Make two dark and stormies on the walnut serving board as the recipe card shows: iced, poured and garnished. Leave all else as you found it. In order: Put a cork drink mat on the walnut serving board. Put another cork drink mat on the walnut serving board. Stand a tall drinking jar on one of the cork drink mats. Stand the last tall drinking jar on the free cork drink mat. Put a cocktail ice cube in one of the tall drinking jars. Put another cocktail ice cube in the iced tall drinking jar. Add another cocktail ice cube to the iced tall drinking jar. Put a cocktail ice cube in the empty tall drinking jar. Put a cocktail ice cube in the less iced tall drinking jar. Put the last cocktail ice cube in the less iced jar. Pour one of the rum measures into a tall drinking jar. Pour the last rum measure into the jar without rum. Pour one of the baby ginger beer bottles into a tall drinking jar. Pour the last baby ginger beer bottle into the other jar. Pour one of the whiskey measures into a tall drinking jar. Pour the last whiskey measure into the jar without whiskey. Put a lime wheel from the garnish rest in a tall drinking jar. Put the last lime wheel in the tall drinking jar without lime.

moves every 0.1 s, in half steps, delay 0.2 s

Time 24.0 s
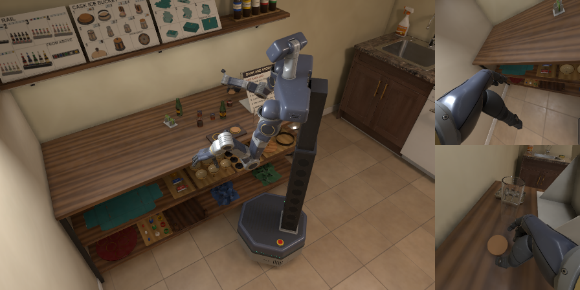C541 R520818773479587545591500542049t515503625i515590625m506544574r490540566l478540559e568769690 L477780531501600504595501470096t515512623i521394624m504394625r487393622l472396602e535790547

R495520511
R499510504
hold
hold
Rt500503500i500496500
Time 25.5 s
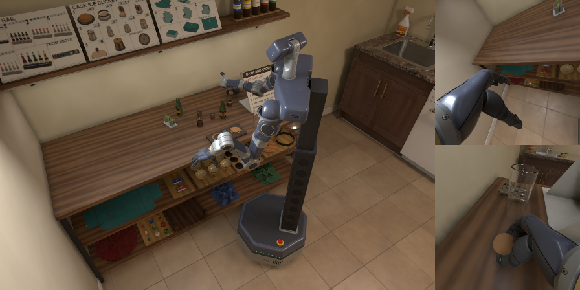C541 R518825777479586546591500542037t515509625i515579626m506544574r490540566l478540559e561766691 L477780531501600504595501470096t515512623i521394624m504394625r487393622l472396602e535790547

Rt500512499i501488498m500500497r500500497l501500497
Rt500515499i501486498
Rt500516499i501486498m500500497r500500497
Ri501485498m500500497r500500497l501500498
Rm500500497l501500498
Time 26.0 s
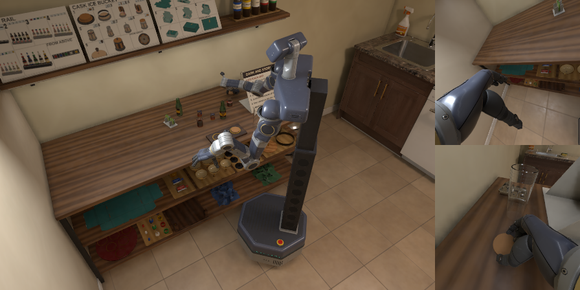C541 R518825777479586546591500542036t515510625i515577625m506544571r490540564l479540557e561766691 L477780531501600504595501470096t515512623i521394624m504394625r487393622l472396602e535790547

Rm500500497r500500497l500500498
R500494498m500500497l500500498
R500478498
R499458496t501516498m500500497r500501497l500501498
R486446481500492500500
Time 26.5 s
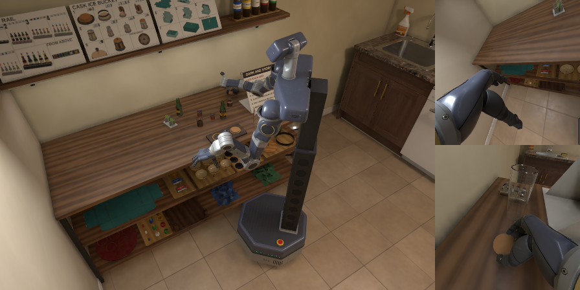C541 R518824777479587545591500542035t515510625i514577625m506544567r490540560l479540554e561766691 L477780531501600504595501470096t515512623i521394624m504394625r487393622l472396602e535790547

R469444465500484500500
R450454446500480500500m500501498r500501498l500501498e511512494
R435468433500480500500
R428478427500480500500
R426482425500480500500r499502499
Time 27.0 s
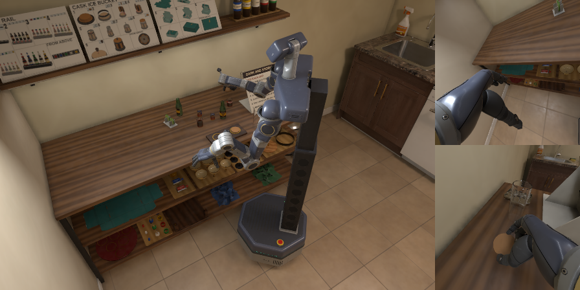C541 R509812769474587543585500552035t515510624i514577625m506544563r490541557l478541551e565768690 L477780531501600504595501470096t515512623i521394624m504394625r487393622l472396602e535790547

R428482425500482500500
R430482425500482500500e472498490
R431482423500482500500e472494490
R431482423500482500500e468494489
R433482424500480500500
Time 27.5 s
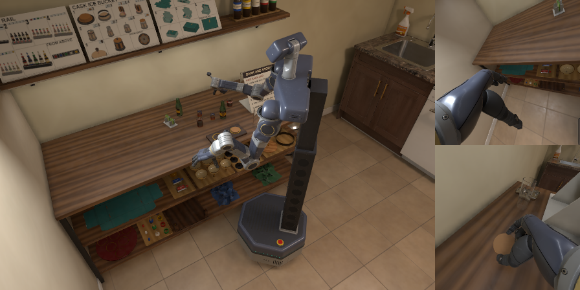C541 R489807748467587537575500566036t515510624i514577625m506545563r490543556l478542551e560770686 L477780531501600504595501470096t515512623i521394624m504394625r487393622l472396602e535790547

R433482422500480500500
R436482420500478500500
R440484417500478500500
R443484416500478502500e470492485
R445486414500476502500e470492485
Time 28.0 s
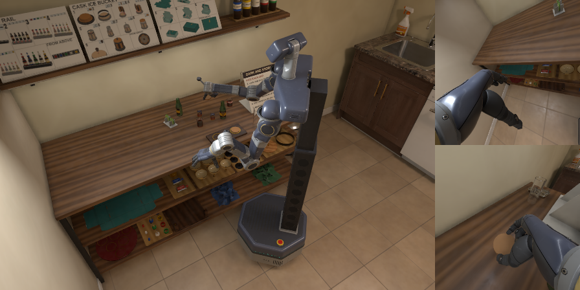C541 R470803727461587531561499579036t515510624i514577625m506545563r489543556l478542551e551769682 L477780531501600504595501470096t515512623i521394624m504394625r487393622l472396602e535790547

R449490413500474500500e473496482
R455494414500474500500e476498480
R466498429500480500500e483498484
R479500448498484500500
R490500473
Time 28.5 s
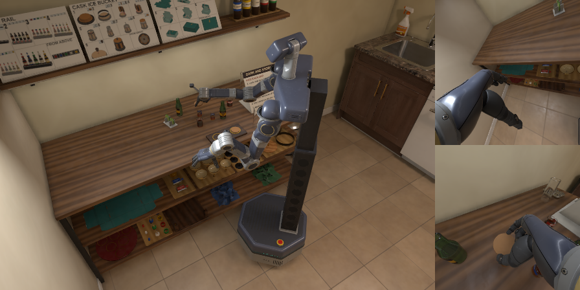C541 R455800704455587521542499591036t515510624i514577625m506545563r489543556l478542551e544768678 L477780531501600504595501470096t515512623i521394624m504394625r487393622l472396602e535790547

hold
R502498500500500502500
hold
hold
B496498504
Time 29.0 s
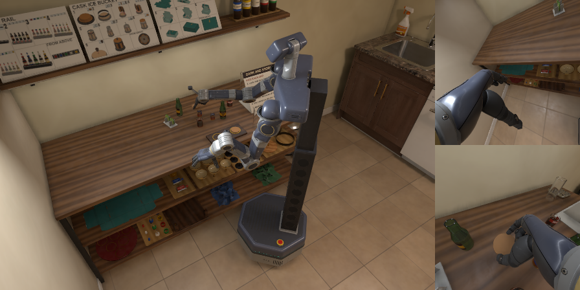C541 R453801698453587518537500593036t515510624i514577625m506545563r489543556l478542551e543768676 L477780531501600504595501470096t515512623i521394624m504394625r487393622l472396602e535790547

B488494510
B479489517
B471484524
B463480530
Rt499515499 B457476535
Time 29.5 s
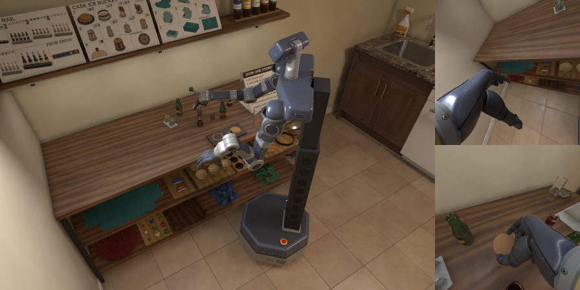C541 R455801694453587516533500594036t515510624i514577625m506545563r489543556l478542551e546769676 L485781528501600504596500473096t515512623i521394624m504394625r487393622l472396602e541790547

B452473540
B447470544
B444468547
Rt502516499 B442466549
B441466550
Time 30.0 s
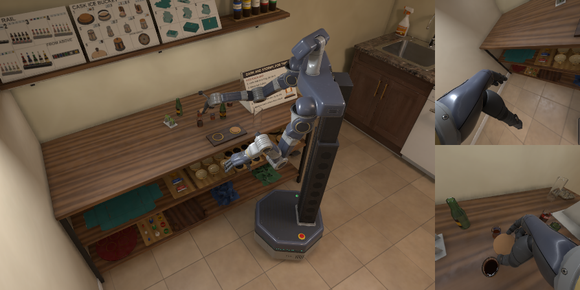C541 R468801682451587509519500598036t513510624i514577625m506545563r489543556l478542551e560769676 L523781522500600504599500488096t515512623i521394624m504394625r487393622l472396602e573790548

B441466549
B443467548
B446469546
B450472542
B455475538
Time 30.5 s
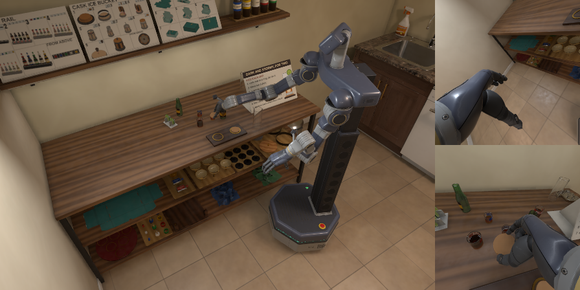C541 R487800669450586500500500600036t514510624i514577625m506545563r489543556l478542551e577769680 L570780522499600504600501507096t515512623i521394624m504394625r487393622l472396602e615790557

B461478533
B467482527
B475486520
B483491514
B492496507
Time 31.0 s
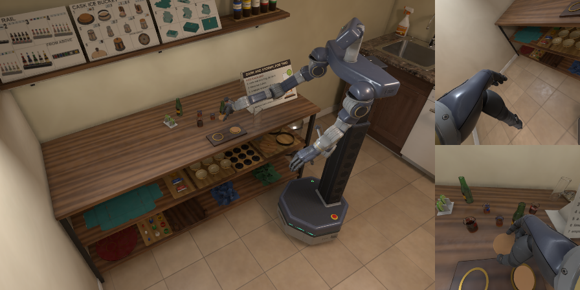C541 R501800662450586493488500599036t514510624i514577625m506545563r489543556l478542551e590768685 L602780527498600504598501519096t515512623i521394624m504394625r487393622l472396602e644790568

hold
hold
hold
hold
hold
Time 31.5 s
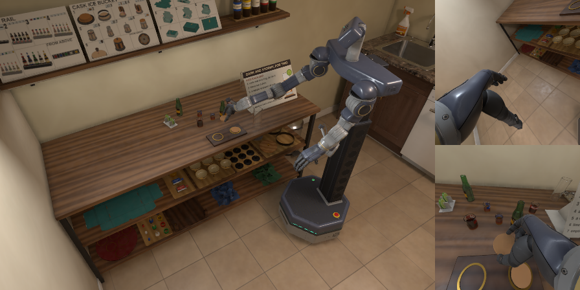C541 R502801661451587493486500599036t514510624i514577625m506545563r489543556l478542551e592768686 L606781527499600504598500521096t515512623i521394624m504394625r487393622l472396602e649790570

hold
hold
hold
hold
R505500487500496500500
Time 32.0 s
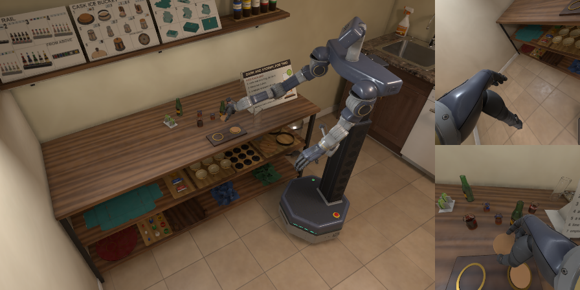C541 R503801661450587493486500599036t514510624i514577625m506545563r489543556l478542551e592769686 L606780528499600504598501521096t515512623i521394624m504394625r487393622l472396602e649790570

R507502469500490500500
R509508449500482500500
R510516437500478500500
R506524436500474500500
R500530443500474500500
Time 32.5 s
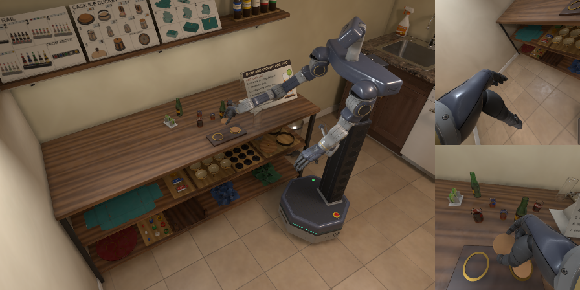C541 R504802653452587488476500597036t514510624i514577625m506545563r489543556l478542551e592769685 L606780528499600504598501521096t515512623i521394624m504394625r487393622l472396602e649790570

R493530459500480500500
R485522476500484502500e493494496
R490510492
hold
hold
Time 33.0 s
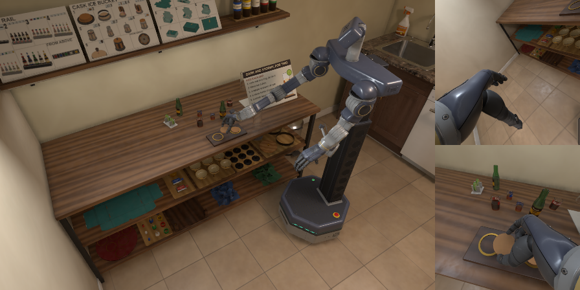C541 R502809641454586479459500591036t514510624i514577625m506545563r489543556l478542551e593770681 L606780527499600504598501521096t515512623i521394624m504394625r487393622l472396602e649790570

R502498500
R498500500
R487504495
R475510492
R467516491
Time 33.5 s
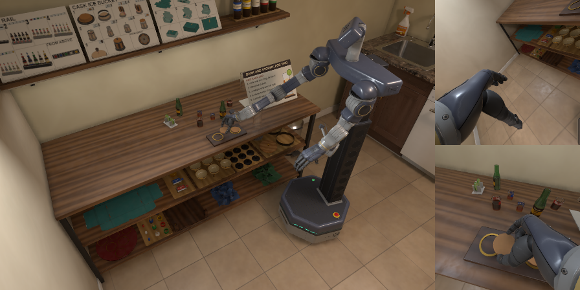C541 R501810641454586479458500591036t514510624i514577625m506545563r489543556l478542551e592770681 L606780527499600504598501521096t515512623i521394624m504394625r487393622l472396602e649790570

R463520490
R467526491
R477528493
R488524497
R498518500
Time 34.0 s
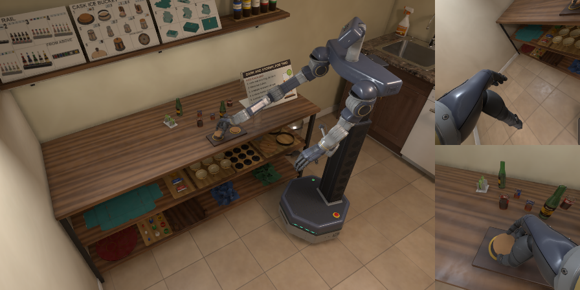C541 R491816638454587479458500591036t514510624i514577625m506545563r489543556l478542551e588765674 L606780527499600504598501521096t515512623i521394624m504394625r487393622l472396602e649790570

R502512500
R502510500t501512499i502489498
Rt500504500i500496500
Rt500499500i500501500
Rt500498500i500502500
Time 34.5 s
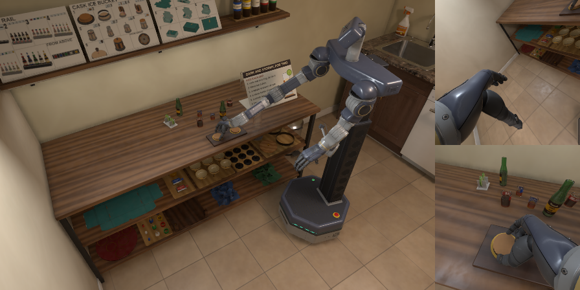C541 R490820638454586479459500591036t515510624i515577625m506545563r489543556l478542551e587765671 L606780527498600504598501521096t515512623i521394624m504394625r487393622l472396602e649790570

Rt500497500i500504500
Rt500497500i500505500
Rt500492500i499514500m500499505r500498504l500499504
Rt501495500i500515500m500498507r500499504l500499503
Rt500499500i500507500m500499509r500498507l501498506
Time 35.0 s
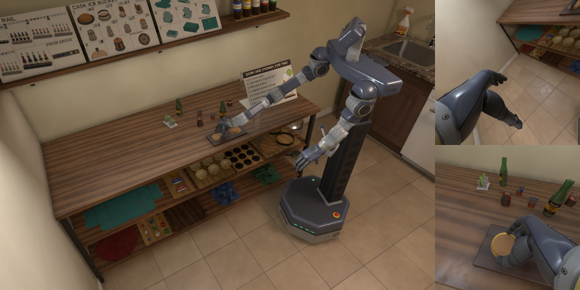C541 R490820637454586479459500591042t514506624i515581625m506545563r489543556l478542551e587765670 L606780527499600504598501521096t515512623i521394624m504394625r487393622l472396602e649790570

Rm500500506l501499503
Rt500502500i500498500m500501504r500500504
Rm500500502r500500502l500500502
Ri500499500m500500502r500500502
hold
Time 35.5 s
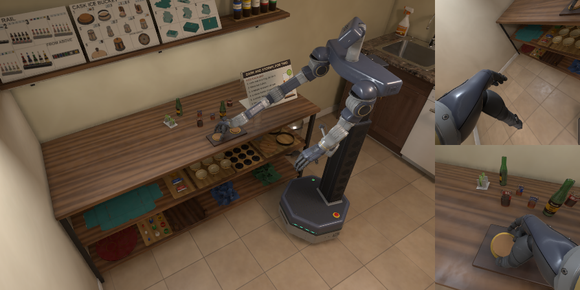C541 R490821638454586479459500591049t515503625i515591625m506544573r490541563l478540556e587765670 L606780527498600504598501521096t515512623i521394624m504394625r487393622l472396602e649790570

Rr500500502l501500502
hold
Rr500499501
hold
hold
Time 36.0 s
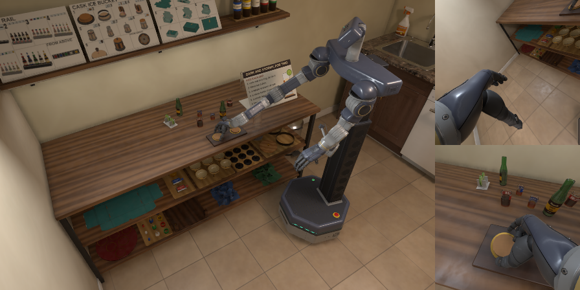C541 R490821638454586479458500591048t515503625i515590625m506543574r490541566l479539559e587765670 L606780527499600504598501521096t515512623i521394624m504394625r487393622l472396602e649790570

R503500503
hold
hold
hold
R507488504
